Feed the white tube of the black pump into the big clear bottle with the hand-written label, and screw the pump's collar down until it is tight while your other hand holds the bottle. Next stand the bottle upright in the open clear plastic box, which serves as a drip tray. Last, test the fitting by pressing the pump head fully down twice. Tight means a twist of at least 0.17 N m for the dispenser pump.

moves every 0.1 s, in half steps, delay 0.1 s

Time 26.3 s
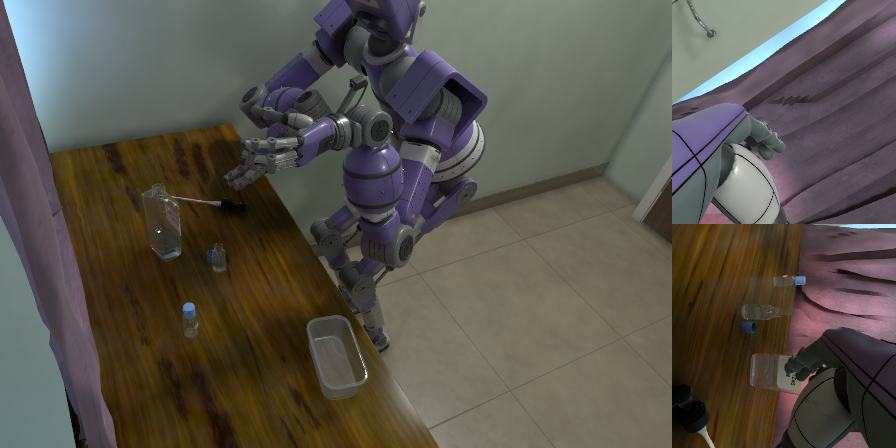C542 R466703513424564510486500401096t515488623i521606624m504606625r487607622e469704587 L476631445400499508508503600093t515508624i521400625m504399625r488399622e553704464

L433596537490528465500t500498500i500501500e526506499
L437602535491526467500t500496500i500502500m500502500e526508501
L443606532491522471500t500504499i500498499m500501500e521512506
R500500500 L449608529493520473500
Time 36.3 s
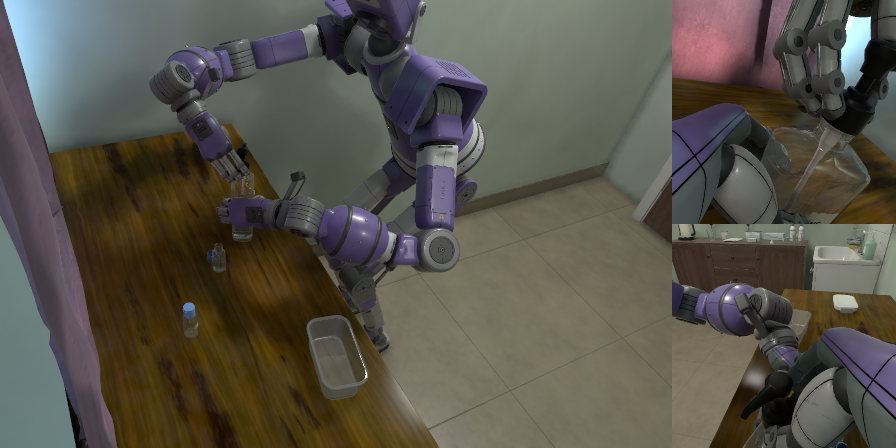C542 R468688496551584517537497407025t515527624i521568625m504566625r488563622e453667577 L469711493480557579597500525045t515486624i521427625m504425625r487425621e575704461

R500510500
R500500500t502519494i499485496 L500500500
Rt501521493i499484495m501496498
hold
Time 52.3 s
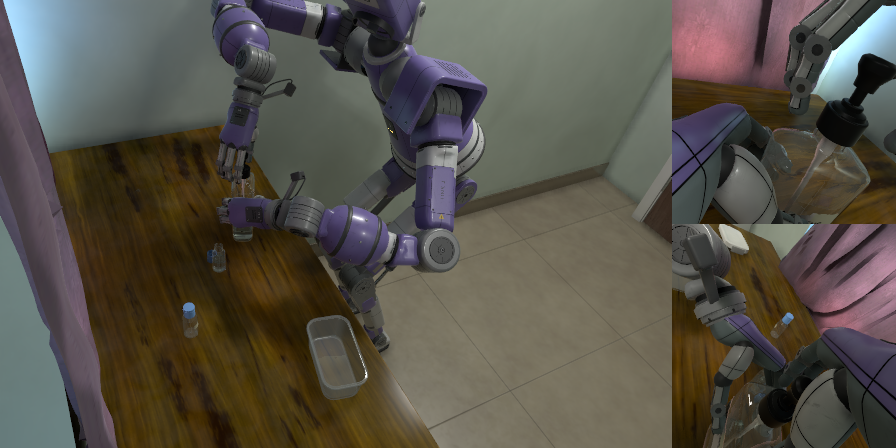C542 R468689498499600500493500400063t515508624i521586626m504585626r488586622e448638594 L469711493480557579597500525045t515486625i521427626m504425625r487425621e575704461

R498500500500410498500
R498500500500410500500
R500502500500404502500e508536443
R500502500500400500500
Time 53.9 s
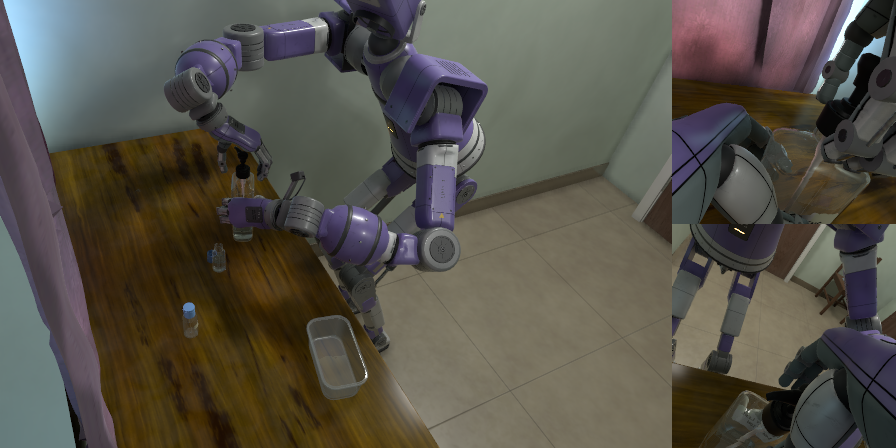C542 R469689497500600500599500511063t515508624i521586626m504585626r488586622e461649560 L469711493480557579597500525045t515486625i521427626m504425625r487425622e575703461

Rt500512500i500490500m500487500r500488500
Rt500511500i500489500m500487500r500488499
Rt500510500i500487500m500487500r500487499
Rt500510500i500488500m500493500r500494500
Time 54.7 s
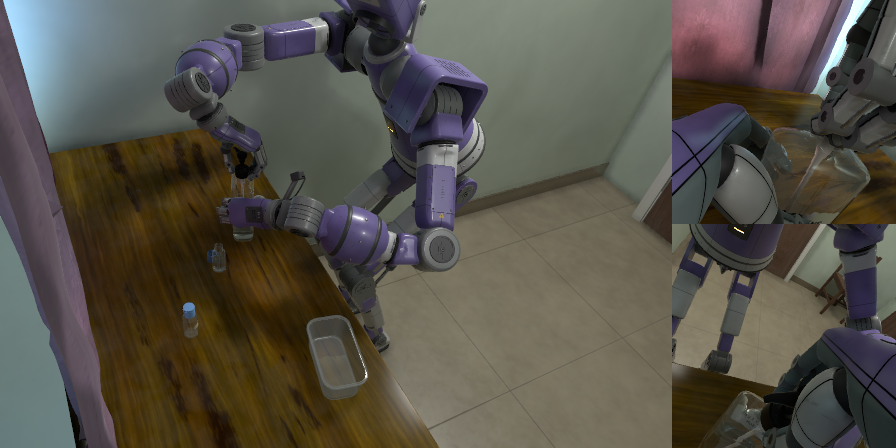C542 R469689496500600500599500511026t515525625i521566626m504566626r487563622e461649559 L469711493480557579597500525045t516486625i521427626m504426625r487426622e575703461

Rt502516495i499491497m501494498
Rt501515496
Rt501517495i499489497m501493498
Rt501519494i499488496m500492497
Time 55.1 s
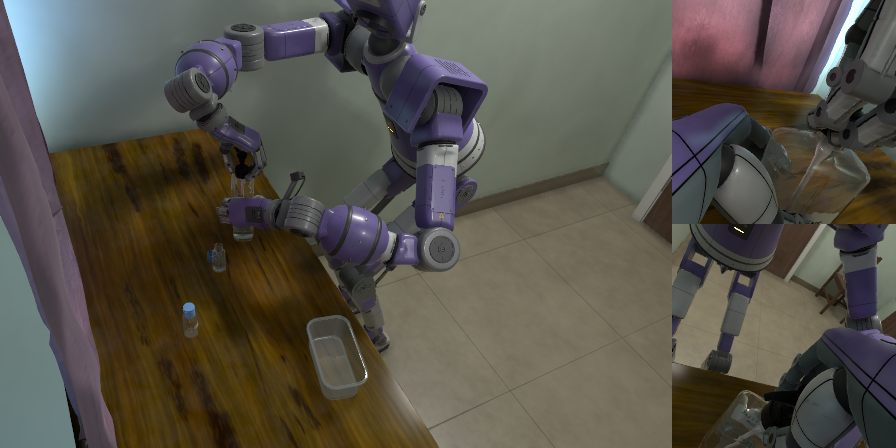C542 R469689496500600500599500511025t515526624i521566625m504565626r488559622e461649559 L469711493480557579597500525045t516486625i521427626m504425625r487426622e575703461

Rt502520494
hold
Rt502520494i500487496
hold
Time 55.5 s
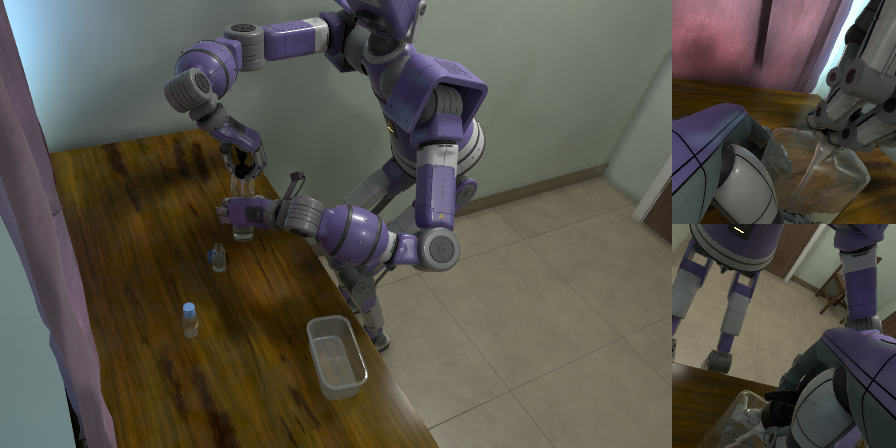C542 R469689496500600500599500511024t515526624i521566625m503565626r488559622e461649559 L469711493480557579597500525045t516486625i521427626m504425625r487426622e575703461

hold
Rt502521493
R500500500500508500500e493494513
R500500500500522500500m501491497
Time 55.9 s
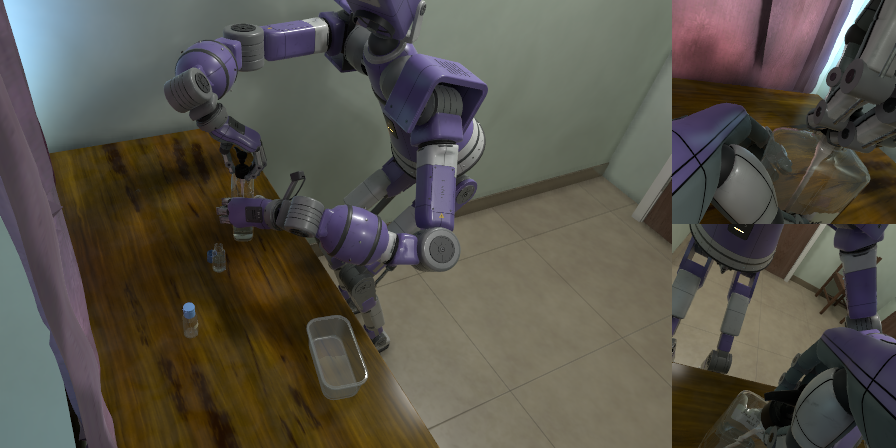C542 R469689496500600500599500510024t515527624i522566625m503565626r488559622e460648560 L469711493480557579597500525045t515486625i521427626m504426625r487426622e575703461

R500498502500540500500t502522493i499486496
R500500500498560500500t502523493
R500500500498578500500e460502579 L500500500500498500500
R500500500500590500500t502522493 Lt499473494
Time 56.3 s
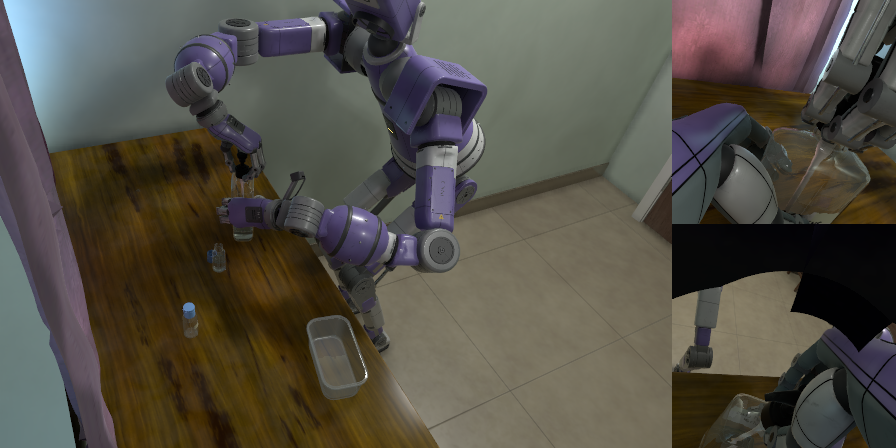C542 R469689496499600500597501476024t515527624i522566625m504565626r488559622e453649572 L469711493480557579597500525045t515486625i521427626m504425625r487426622e575703461

R500500500500598498500t502521494i499487496e467486592
R500500500498600498500t502520494
R502500500498600500500t502519494i498488496m500492497
R502500498498594500500e497442551
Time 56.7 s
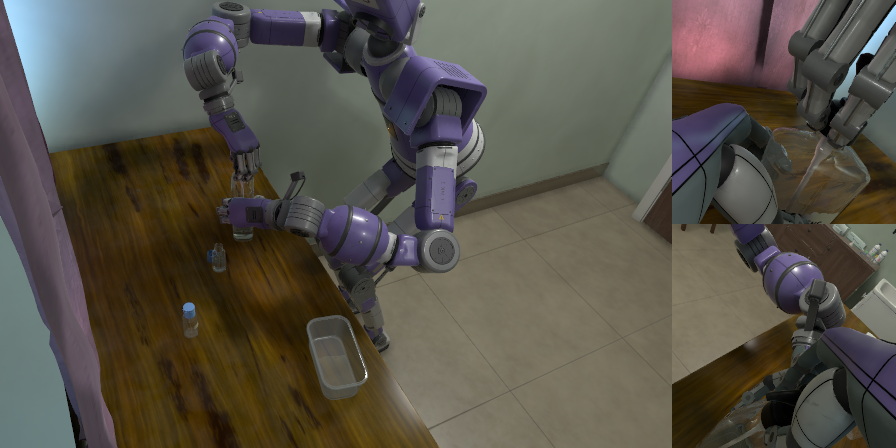C542 R469689496499600500558501419024t515527624i522566625m504565626r488559622e448644589 L469711493479557579597500525045t515486625i521427626m504425625r487425622e575704461

R502500498498588498500
R500500500498588498500t502520494i500487496m501491497 L500502500500498500500
R500500500500586498500t502521493i500486496e509464493
R500500498500590498500
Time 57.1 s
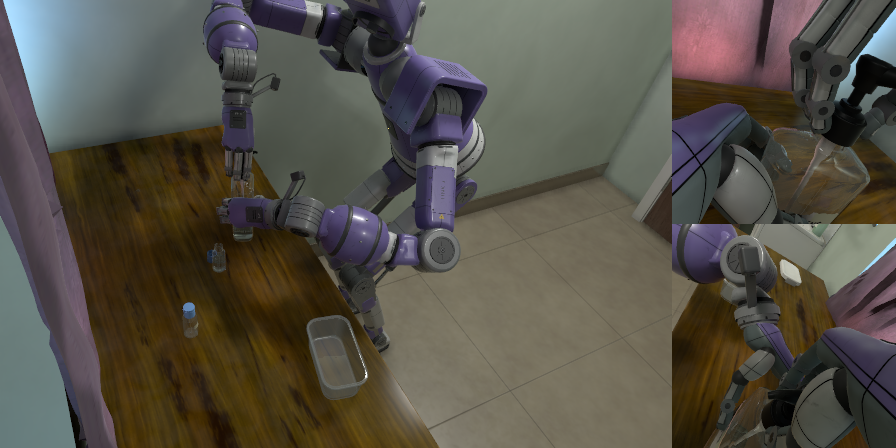C542 R469689496499600500498500400024t515527624i521566625m504565626r488559622e450632592 L469711493479557579597500526045t515486625i521427626m504425625r487425622e575704461

R500500496498596500500
R500498496498600500500
R498498496500602500500 L500500500500498500500
R498500498500598500500
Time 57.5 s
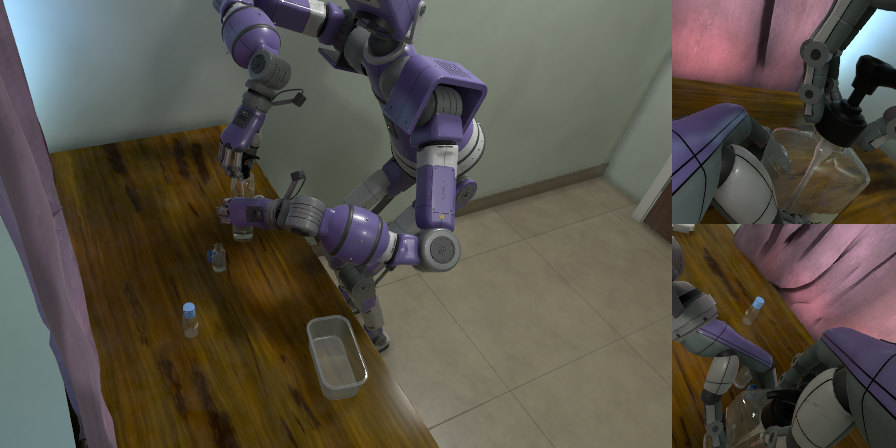C542 R469689496500600500434500425024t515527624i522566625m504565626r488559622e454628580 L469711493479557579597500526045t515486625i521427626m504425625r487425622e575704461

R498500498500590500500e537484426
R500498498500576500500
R500498500500562502500
R498500500500554500500 Lt500474495r500504499
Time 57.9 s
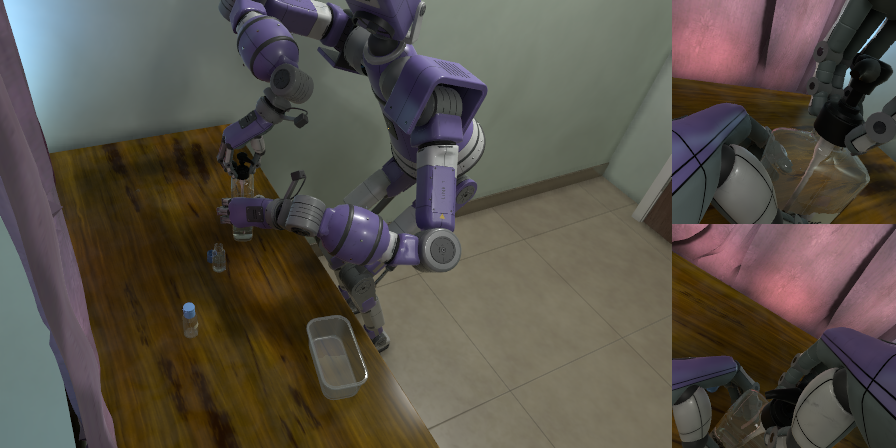C542 R469689495500600499403500476024t514527624i522566625m504565626r488559622e461626567 L469711493478557579596500527045t515486625i521427626m504425625r487425622e575704461

R498500500500552500500 L500500502500498500500
R500498500500552500500e520518460
R500498498500552500500e518528460
R500500500500552500500
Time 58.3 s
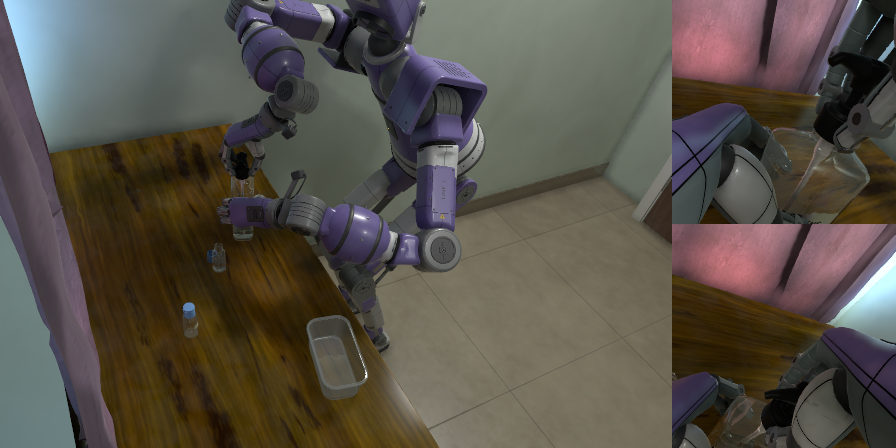C542 R469689496500600499401500515024t514527624i522566625m504565626r488559622e464630559 L469711493478557579596500528045t515486625i521427626m504425625r487426621e576704461

R498500500500552500500t504521494i499487496 L500502500
R500498500500552500500
R500498500502550500500t507520494i498488496m501490496 L500502500500498500500
R500500500500552500500e525502471
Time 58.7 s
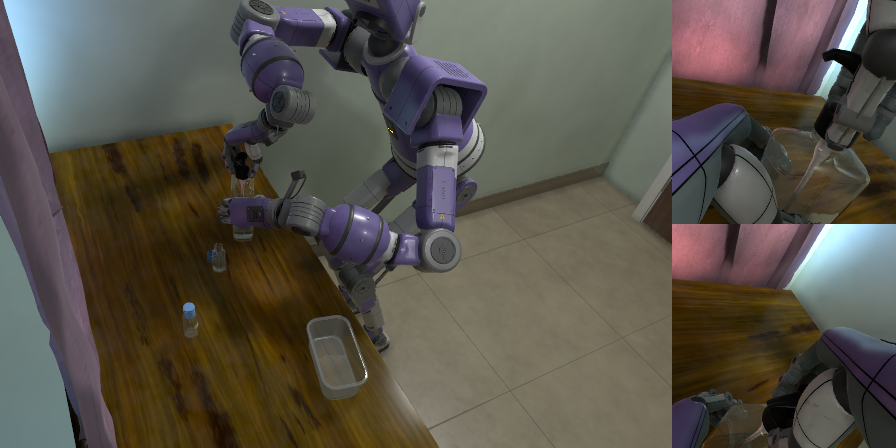C542 R468689496500600499414500551024t511526624i522565625m504566626r488559622e469634553 L469711493478557579596500527045t514486625i521427626m504425625r487425621e576704461

R500500500500550500500t509519495i498490497m500490496e528490475
R500498500500540500500
R498498500500526500500t512519495e515494488 Lt503474495r500504499
R498498500500518500500 L500500500
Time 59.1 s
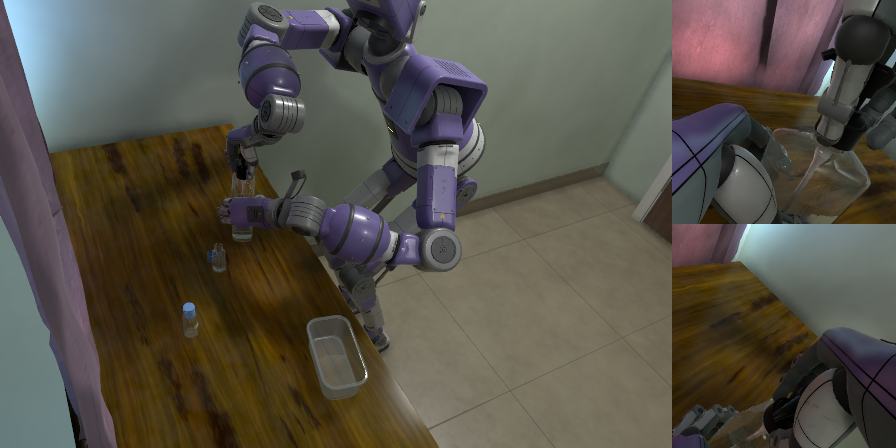C542 R468690496500600500434500575024t510526623i521564625m504566626r488559622e473633549 L469711493477557579596500528045t513486625i521427626m504425626r487425621e576704461

R500498500500518500500i499491497e511494493
R500498500500520500500t513519495i499492498
R500498500500518500500e511494493
R500500500500496500500e498500502 L500500500500500500500
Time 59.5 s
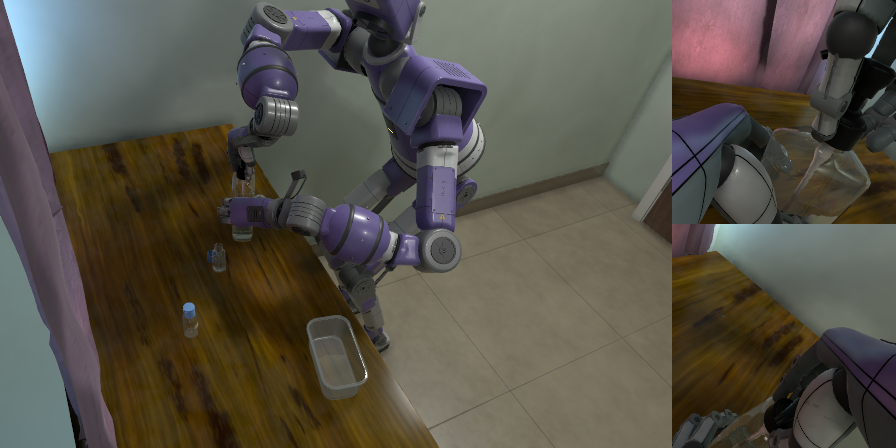C542 R468690496500600500444500583024t511526624i521564625m504566626r488559622e475632547 L469711493478557579596500527045t514486625i521427626m504425626r487425621e576704461

R500500500500490500500e494502505 Lt504473495
hold
hold
hold
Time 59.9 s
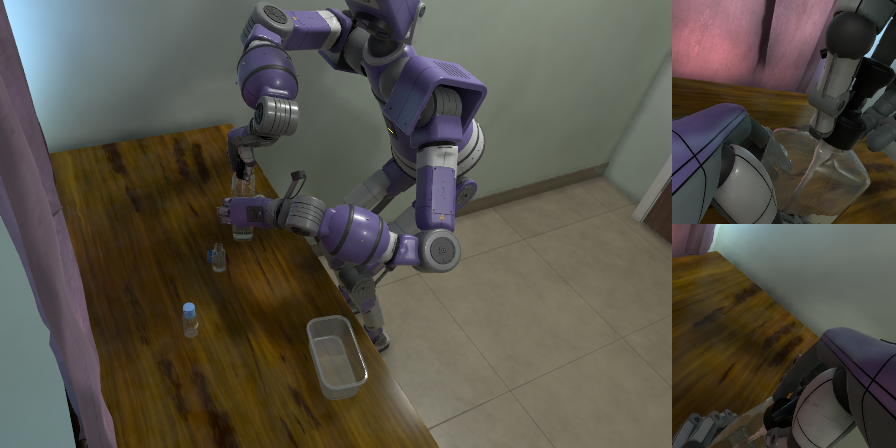C542 R468690496500600500441500581024t513526624i521564625m504566626r488559622e474632548 L469711493478557579596500527045t514486625i521427626m504425626r487425621e575704461

Rt509514497i499494498m500493497
R502498500t503505499i500498499m500497499 Lt504472494
Rt500499500i500501500m500501500r500501500
R502498498t500499500i500501500m500501500r500502500
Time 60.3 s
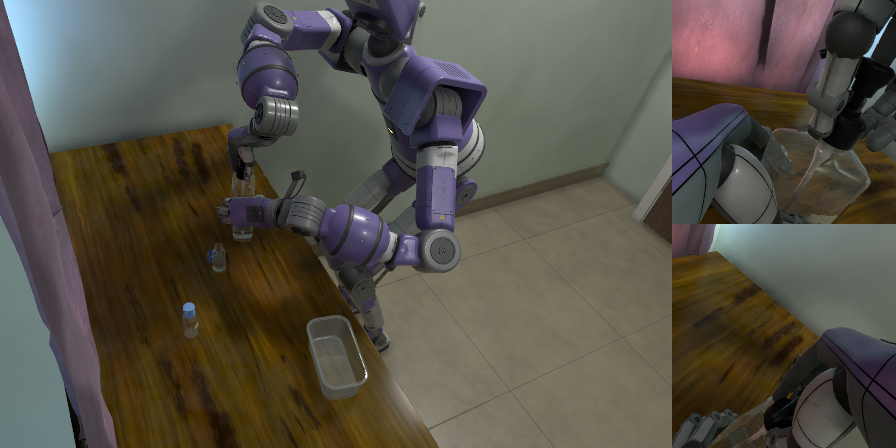C542 R468689496500600500441500581026t513525624i521565625m504567626r488559622e475632548 L469711494478557579596500527045t514486625i521427626m504425626r487425621e575704461

R499500494t500498500i500502500m500502500r500503500
R499496494t500498500i500502500m500502500r500503500
R500472496t501495500i500507500m500506499r500507500e512476499
R500446500t501490500i499513500m501510499r500515500e518452502 Lt503473494
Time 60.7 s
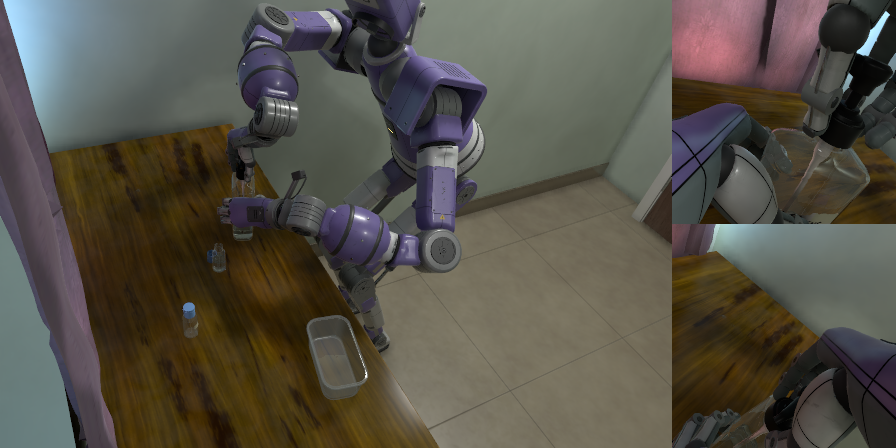C542 R468689495500600500442500581031t513523624i522568626m504570626r487563622e476630547 L469711493478557579596500527045t516486625i521427626m504425625r487425621e576704461

R497422508t502486500i499518499m501514499r500520500e520434514
R488412521i500512500m500511500r500516500e515428525
R473430551r500510500e483438554 Lt501474495
R460456577r500504500e455456575 L500496500
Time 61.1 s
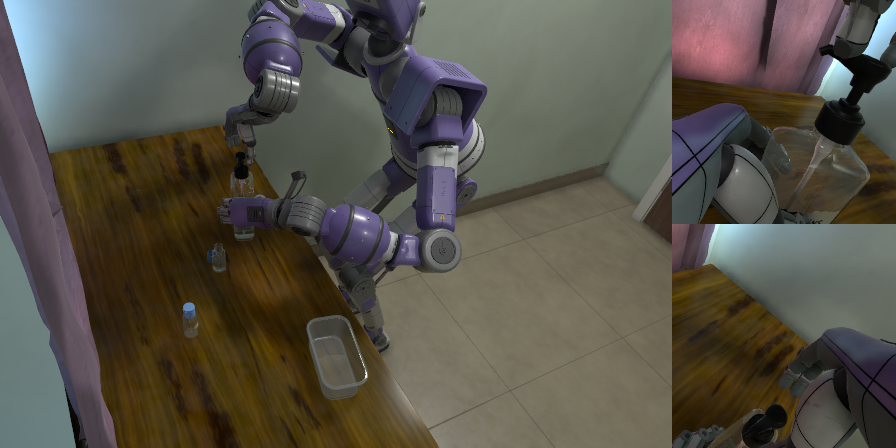C542 R467672498499600500442500581061t514509624i521586625m504585625r487583622e477617553 L469711493478557579596500527045t517486625i521427626m504426625r487426621e576704461

R451470592e445464592 L498478500
R451474593e451470592 L500456498
R453476591e459476591 L507438489t500474495r501502500
R455478587e469480586 L516428480500498500500
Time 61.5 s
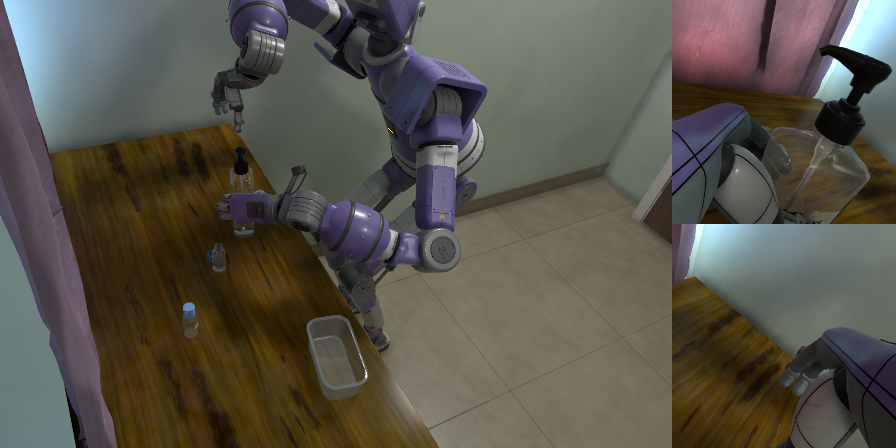C542 R457666517500600499441501581063t515508624i521586626m504586626r487586622e467610572 L469705493478557579596500527045t517486625i521427626m504426625r487426621e575701459

R461480572 L528432461500496500500
R473484553 L540444444500494500500
R487492526 L547462433500494500500
L551472428502492500500
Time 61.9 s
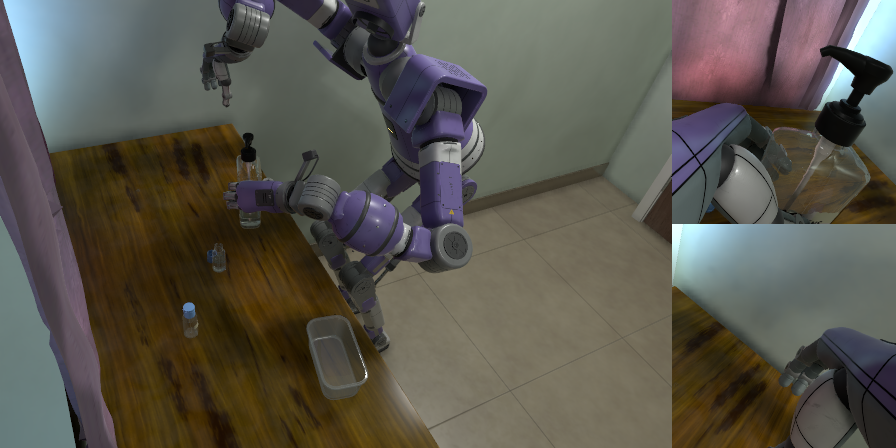C542 R449662531500600499442501581063t515508624i521586626m504586626r487586622e463608584 L476692484475558578595500531045t516486625i521427626m504426625r488426621e582693454

R500500500 L551484426502492500500
L550490424500494500500t499474495
L552496424500494500500
L552498424500492500500
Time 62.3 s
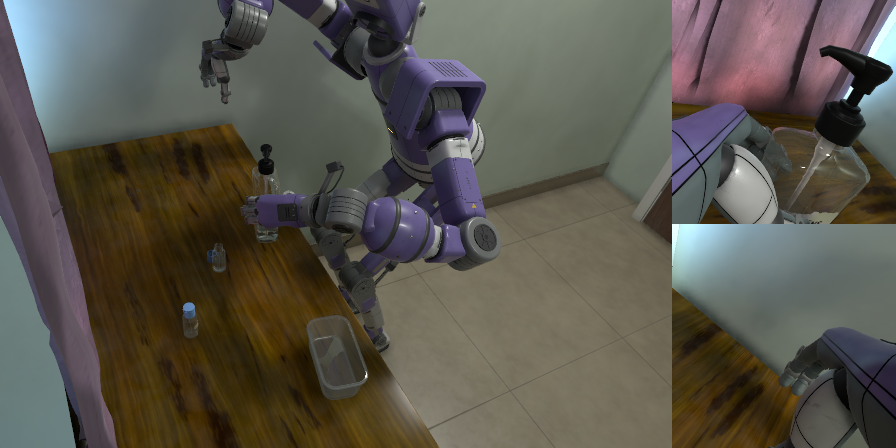C542 R449662531500600500442500581063t515508624i521586626m504586626r487586622e463608584 L486689468470557577593500536045t515486625i521427626m504426625r488426621e594688454

L552500424500492500500
L552502424500492498500
L553502426500492498500
L554502424500492500500
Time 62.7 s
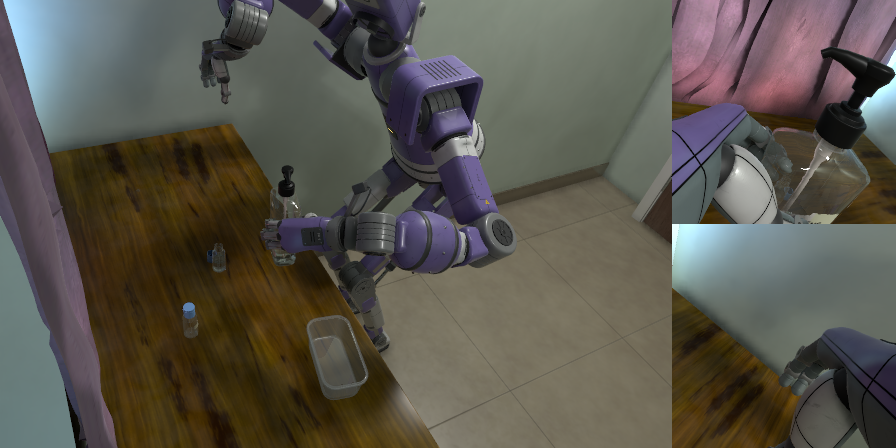C542 R449662531500600500442500581063t515508624i521586626m504586626r487586622e463608584 L498689452466557575591500542045t515486625i521427626m504426625r488425621e600687456

L552502424500494500500
L552502422500494498500
L552500422500492498500
L553500426500492500500
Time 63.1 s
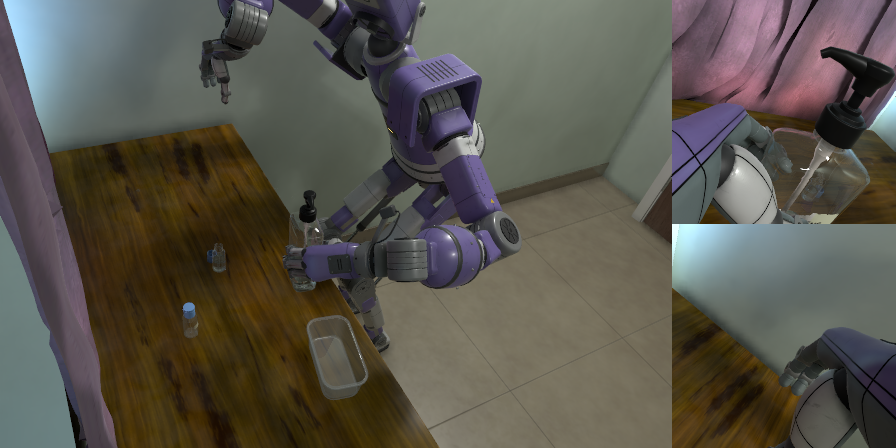C542 R449662531500600500442500581063t515508624i521586626m504586626r487586622e463608584 L509689435462557573588500547045t515486625i521427626m504426625r488425621e602687457

L553502426500492500500t502473495
L551502426500492500500
L547500431500494500500
L542500439500494498500
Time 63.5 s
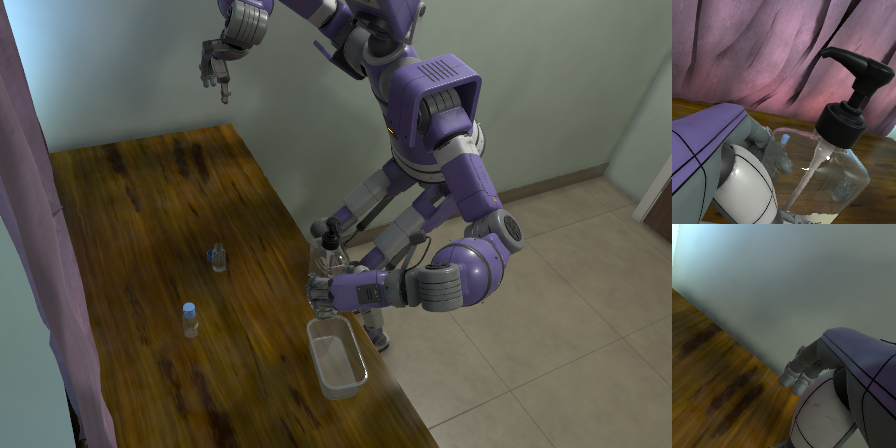C542 R449662531500600500442500581063t515508624i521586626m504586626r487586622e463608584 L520689419457557570585500552045t515486625i521427626m504426625r488425621e601684455

L535500452500494498500
L525500465
L512500483
hold
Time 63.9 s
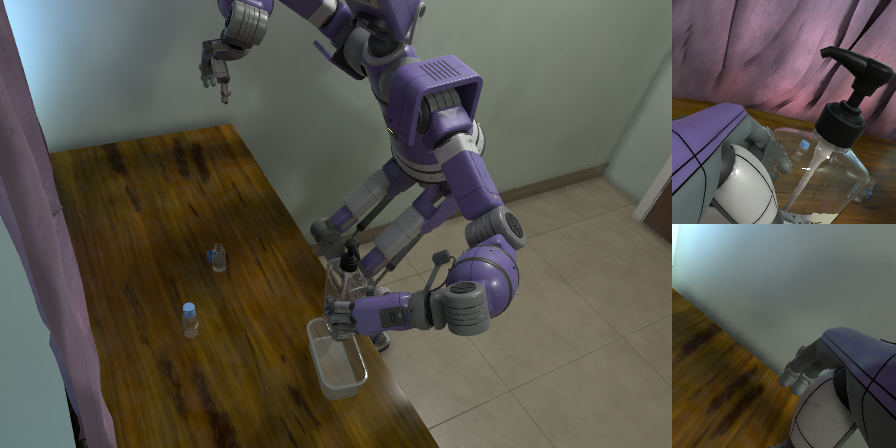C542 R449662531500600500442500581063t515508624i521586626m504586626r487586622e463608584 L526689410455557569584500555045t515486625i521427626m504426625r488425621e600680453

hold
hold
L493512495500504500500
L489526489500510500500
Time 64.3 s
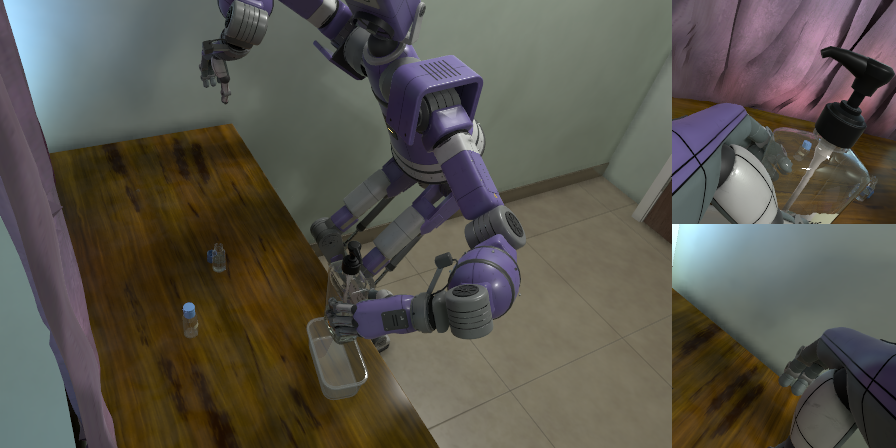C542 R449662531500600500442500581063t515508624i521586626m504586626r487586622e463608584 L526689410456557569584500554045t515486625i521427626m504426625r488425621e599680453

L489538489500510500500
L493548493500506500500
L496554498
L500552500
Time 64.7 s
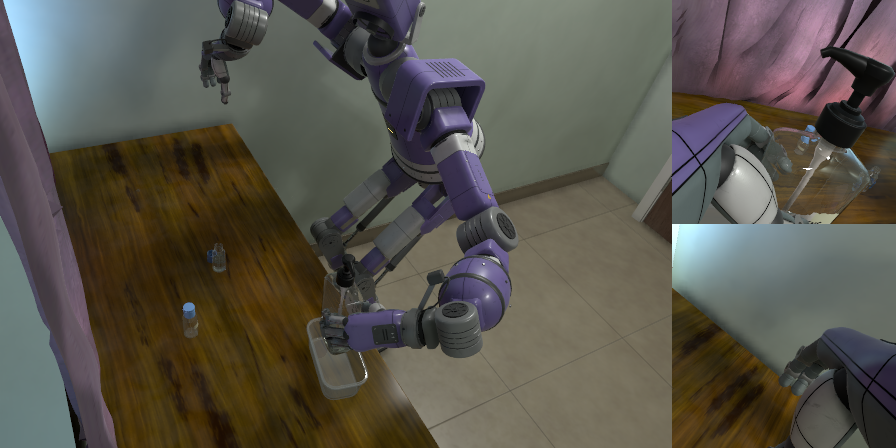C542 R449662531500600500442500581063t515508624i521586626m504586626r487586622e463608584 L525698408460557572587499549045t515486625i521427626m504426625r488425621e594682451

L500548500
L500542500
L500532500
L500520500
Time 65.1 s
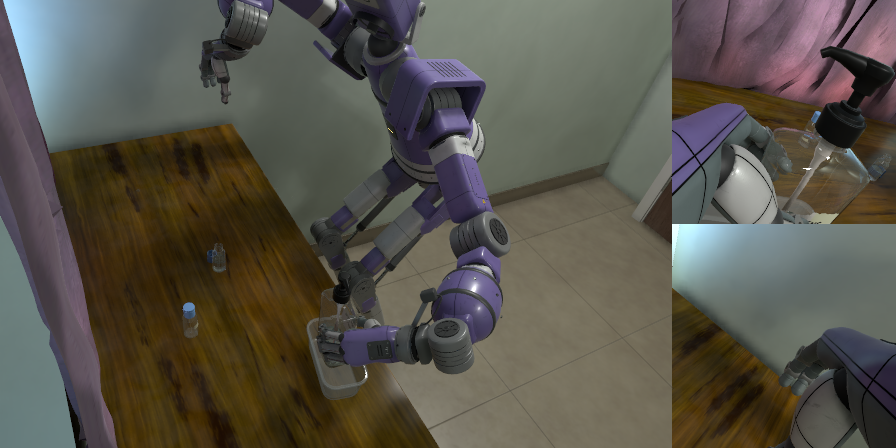C542 R449662531500600500442500581063t515508624i521586626m504586626r487586622e463608584 L524708408460557572587500549045t515486625i521427626m504426625r488425621e593685452

L500510500
L500504500500502500500
L500500500
hold
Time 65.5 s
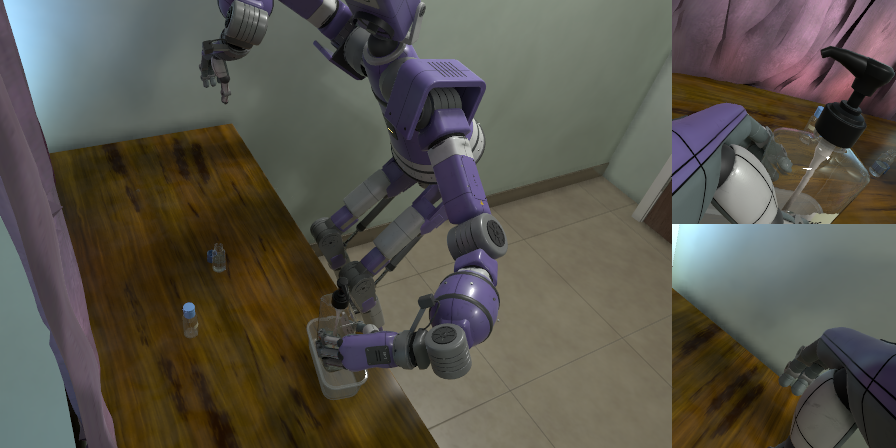C542 R449662531500600500442500581063t515508624i521586626m504586626r487586622e463608584 L524710408460557572587500549045t515486625i521427626m504426625r488425621e592685452

Lt501480497i500510498m501506498r500502500
Lt500493499i500504499m500502499r500501500
Lt500501500i500499500m500499500r500499500
Lt500501500i500499500m500499500r500499500
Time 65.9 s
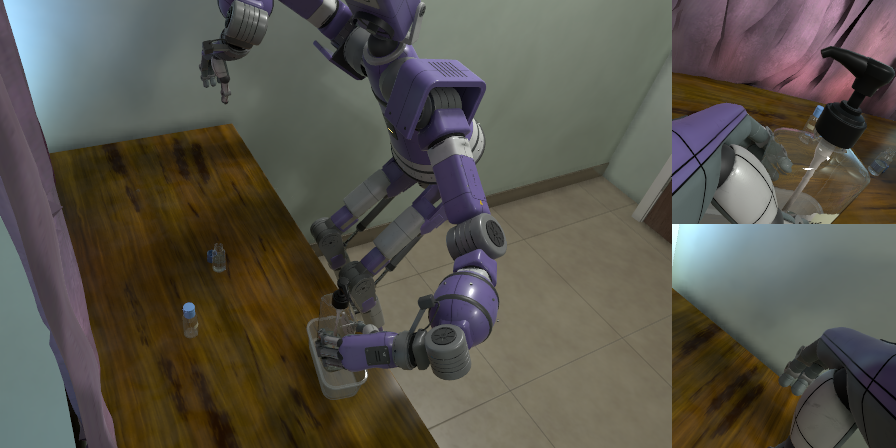C542 R449662531500600500442500581063t515508624i521586626m504586626r487586622e463608584 L524710408460557572587500549047t515487625i521426625m504425625r488425622e592685452

Lt500501500i500498500m500498500r500498500
Lt500501500i500498500m500498500r500497500
Lt501504500i500493500m500494500r500494500
Lt501508500i500488500m500490500r500489500
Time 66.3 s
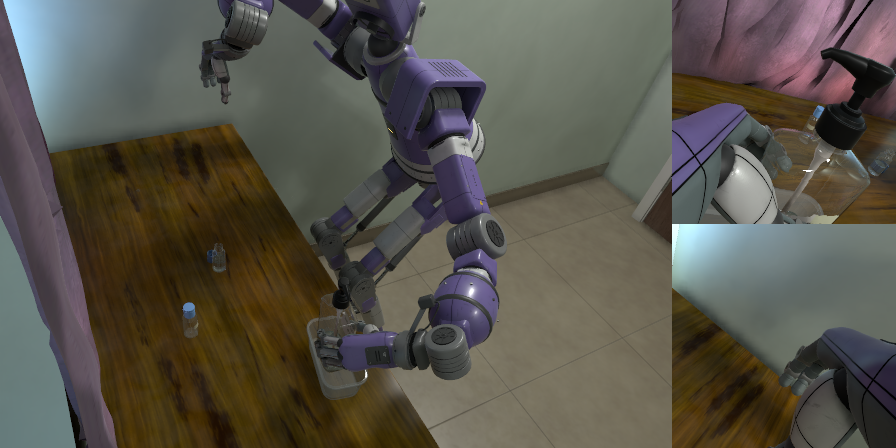C542 R449662531500600500442500581063t515508624i521586626m504586626r487586622e463608584 L524710408460557572587500549052t515490625i521424626m504422625r487422622e592685452

Lt500511500i500485500m500486500r500485500
Lt500511500i500485500m500485500r500485500
Lt500506500m500490500
hold
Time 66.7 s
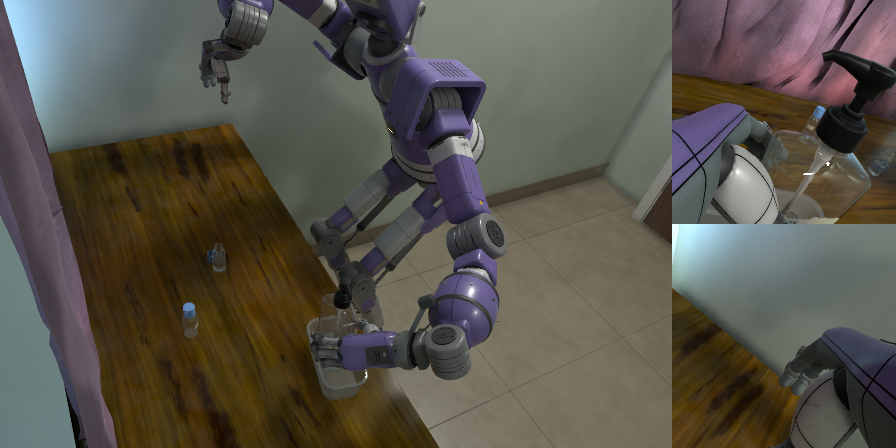C542 R449662531500600500442500581063t515508624i521586626m504586626r487586622e463608584 L524710408460557572587500549082t515503625i521405626m504406626r487405622e592685452

hold
hold
hold
hold
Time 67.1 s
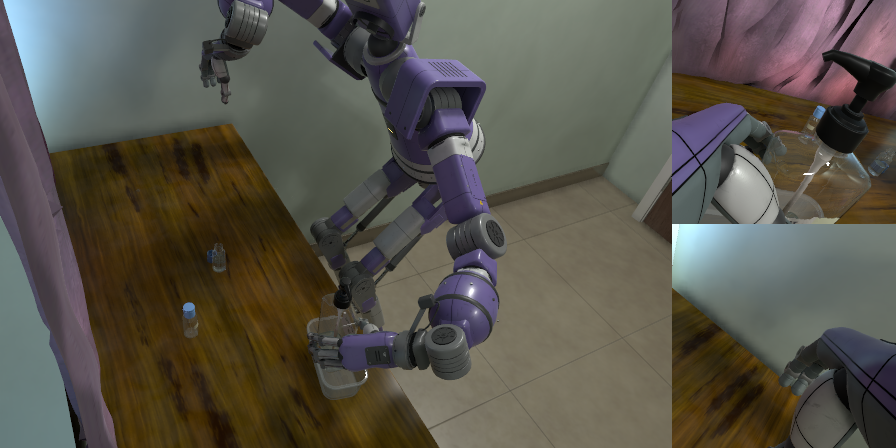C542 R449662531500600500442500581063t515508624i521586626m504586626r487586622e463608584 L524710408460557572587500549085t515503625i521403626m504403626r487403622e592685452

L502498496
L510486481
L521468466498498500500
L524442459490496499500
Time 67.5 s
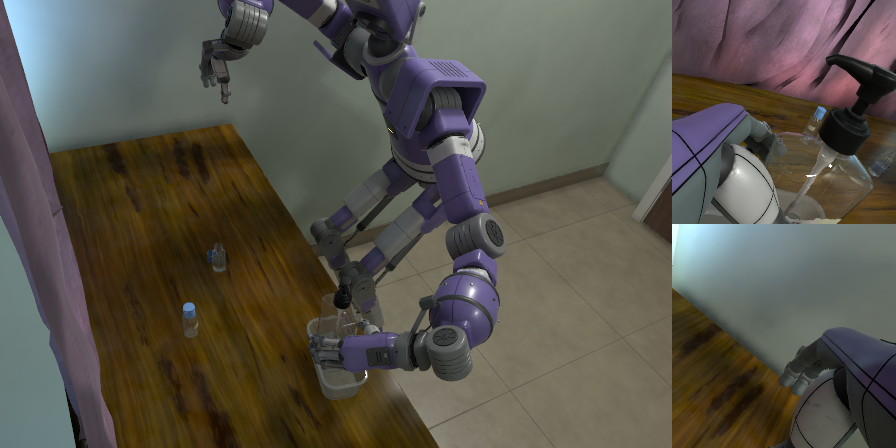C542 R449662531500600500442500581063t515508624i521586626m504586626r487586622e463608584 L526708405460557572587500549085t515503625i521403626m504403626r487403622e590682450

L523422465480494498500
L514408480469490495500e550458499
L504404498463488496500
L499400506459488496500
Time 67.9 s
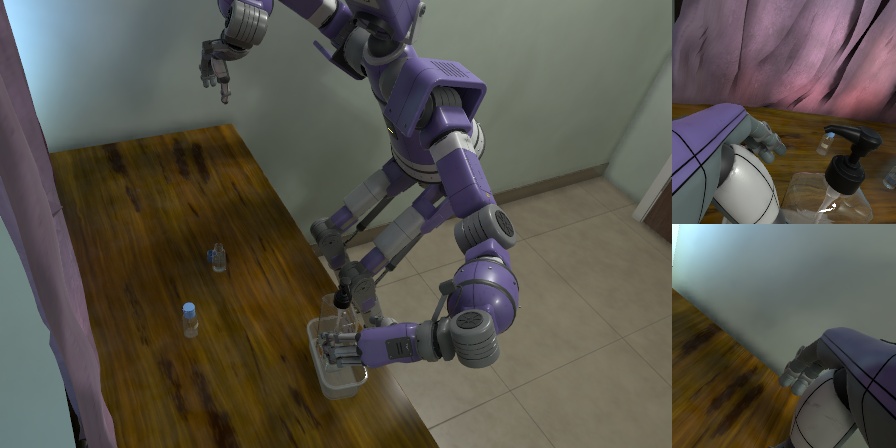C542 R449662531500600500442500581063t515508624i521586626m504586626r487586622e463608584 L530692399458569559584506553085t515503625i521403626m504403626r487403622e598674450

L499402510457488496500
L498418516455486495500
L492438523453484495500
L489460531451484495500
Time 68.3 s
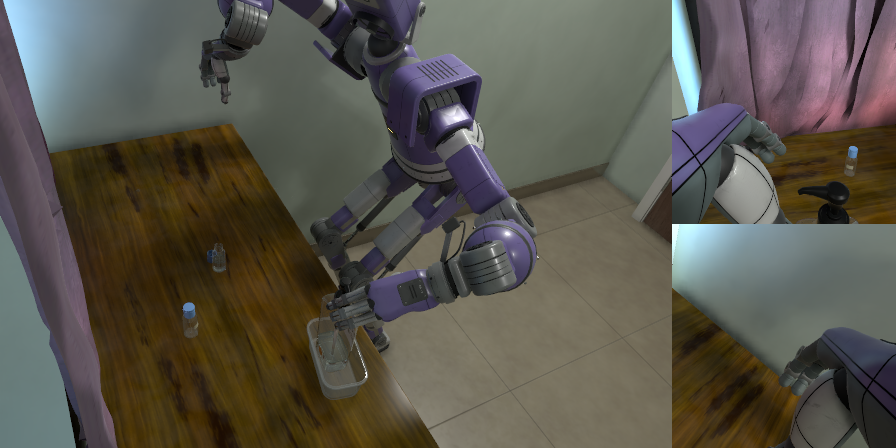C542 R449662531500600500442500581063t515508624i521586626m504586626r487586622e463608584 L529673401456585528579521557085t515503625i521403626m504403626r487403622e605676454

L486480538451486495500
L484488540451486495500
L484492540451486495500
L487494533461488496500
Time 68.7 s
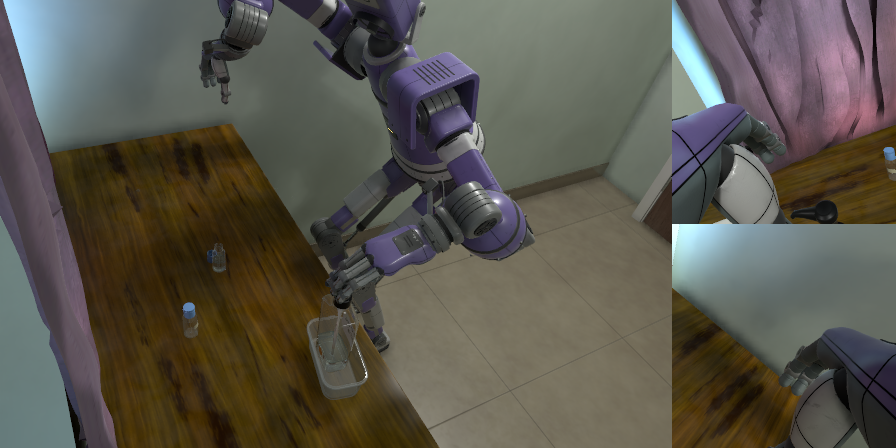C542 R449662531500600500442500581063t515508624i521586626m504586626r487586622e463608584 L526669407459591491574539555085t515503625i521403626m504403626r487403622e608685459

L491496525472490497500
L493498513484496498500
hold
L500500502
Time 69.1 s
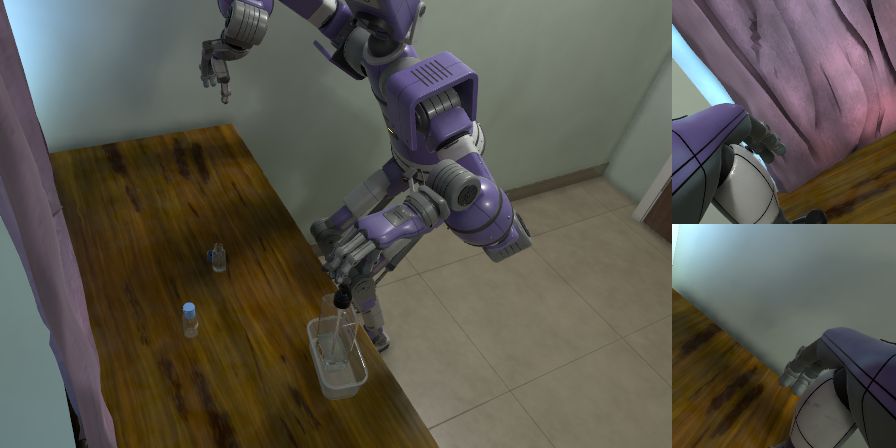C542 R449662531500600500442500581063t515508624i521586626m504586626r487586622e463608584 L525668410462588472572547551085t515503625i521403626m504403626r487403622e609688462

L500500500502500500500
L500500500
hold
hold
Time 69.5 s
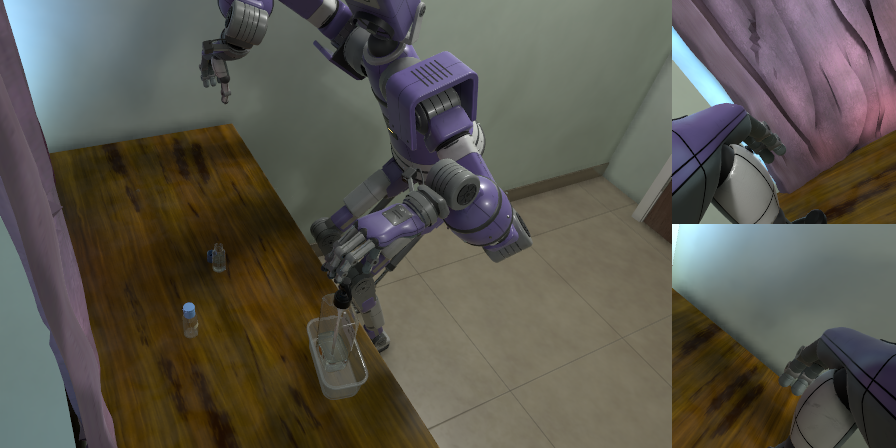C542 R449662531500600500442500581063t515508624i521586626m504586626r487586622e463608584 L525668410462588472572547551085t515503625i521403626m504403626r487403622e609687461

Lt517491501i501493498m500496500r500499500
Lt544467495i502481493m500486499r499491499
Lt556439479i504463480m500468493r498481495
Lt537422460i505464476m500452480r496464484
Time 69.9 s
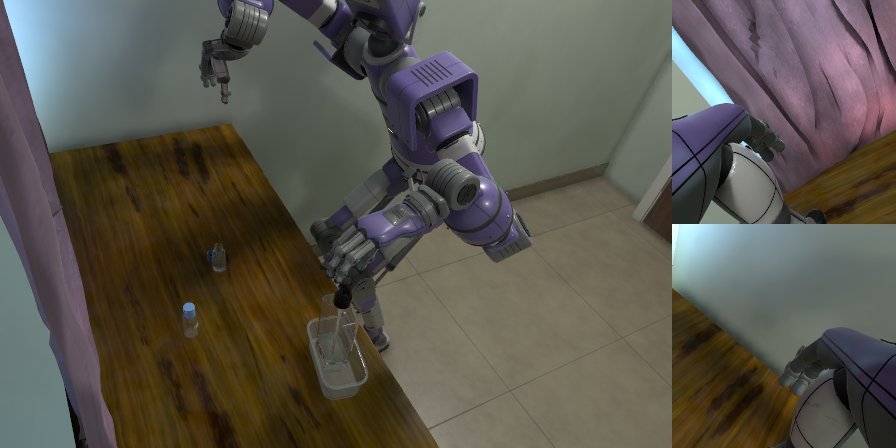C542 R449662531500600500442500581063t515508624i521586626m504586626r487586622e463608584 L525668410462588473572547551078t548484624i522389621m504393625r487397621e609687461

Lt500426455m501466484r496467481
Lt482453470m501482487r497476483
Lt481477485i501496495m500492492r499489490
Lt490492496i500497497r500494495
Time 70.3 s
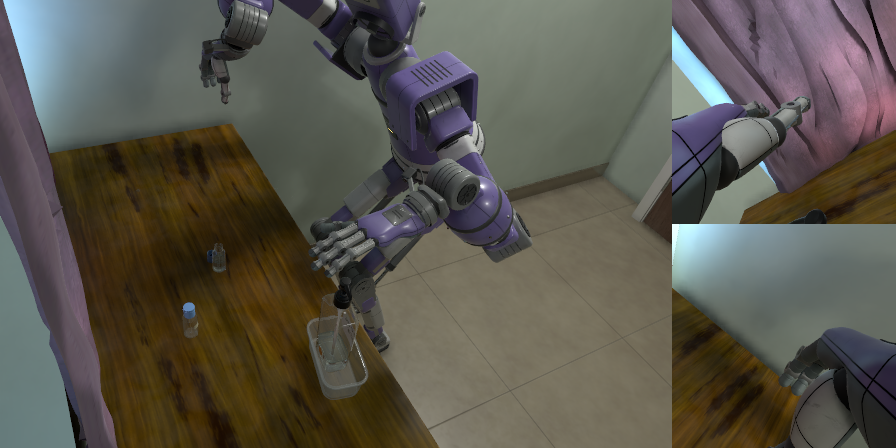C542 R449662531500600500442500581063t515508624i521586626m504586626r487586622e463608584 L525668410462588473572547551032t563401577i527359600m505351607r483359601e609687461

L498504500t495497499
L488524501
L478548504t499499500r500500499
L468572505i500500499r500501500
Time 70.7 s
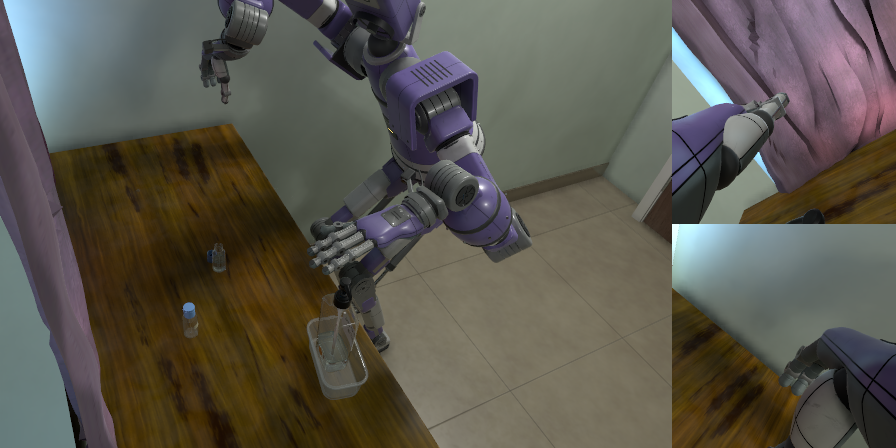C542 R449662531500600500442500581063t515508624i521586626m504586626r487586622e463608584 L523671411462588473572547551030t556396575i527356597m504347602r483355597e609690463

L466586505
L476584502i500500499
L490572501
L498554500i500500501
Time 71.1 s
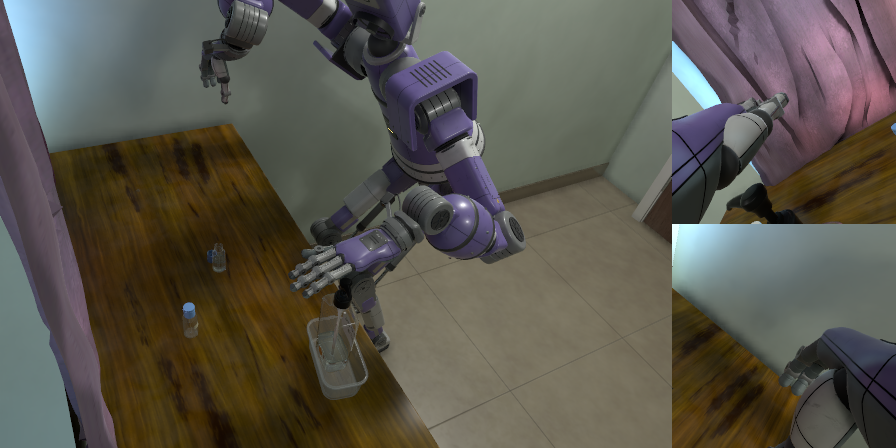C542 R449662531500600500442500581063t515508624i521586626m504586626r487586622e463608584 L517688411462588473572547552030t556396575i527356596m504346602r483356597e609697468

L500534500
L500522500
L500516500
L500510500i500500499
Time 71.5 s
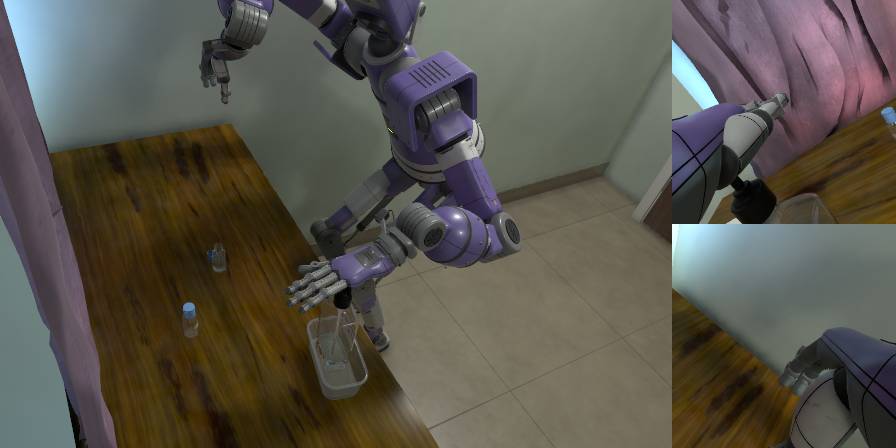C542 R449662531500600500442500581063t515508624i521586626m504586626r487586622e463608584 L517695411462588472572547551030t556396575i527356597m504346602r483356597e609699471

L500510500
L500512500i500500499
L500514500
L500514500
